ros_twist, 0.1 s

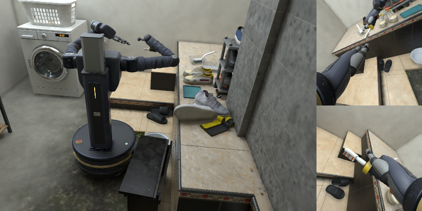R 515 -380 834, 17 -11 -98, 89 -41 20, 0, tips 65 96 78, 21 44 89, 5 39 83, -11 37 78, -29 43 69. L 541 -56 857, -10 -17 -98, -26 96 -14, 30, tips 55 -104 75, 27 -143 97, 4 -153 102, -18 -145 98, -40 -123 85. Base. Camera -1559 -385 1564, 85 -3 -53, 0 -100 6

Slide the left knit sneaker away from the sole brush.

right_twist: {linear: {x: 0.000, y: 0.000, z: 0.000}, angular: {x: 0.00, y: 0.00, z: 0.00}}
right_gripper: {position: 0.000}
right_thumb: {thumb_x: 0.000, thumb_y: 0.000, thumb_z: 0.000}
right_index: {index_x: 0.000, index_y: 0.000, index_z: 0.000}
right_middle: {middle_x: 0.000, middle_y: 0.000, middle_z: 0.000}
right_ring: {ring_x: 0.000, ring_y: 0.000, ring_z: 0.000}
right_little: {little_x: 0.000, little_y: 0.000, little_z: 0.000}
left_twist: {linear: {x: 0.000, y: 0.000, z: 0.000}, angular: {x: 0.00, y: 0.00, z: 0.00}}
left_gripper: {position: 0.030}
left_thumb: {thumb_x: 0.000, thumb_y: 0.000, thumb_z: 0.000}
left_index: {index_x: 0.000, index_y: 0.000, index_z: 0.000}
left_middle: {middle_x: 0.000, middle_y: 0.000, middle_z: 0.000}
left_ring: {ring_x: 0.000, ring_y: 0.000, ring_z: 0.000}
left_little: {little_x: 0.000, little_y: 0.000, little_z: 0.000}
cmd_vel: {linear: {x: 0.041, y: 0.000}, angular: {z: 0.10}}
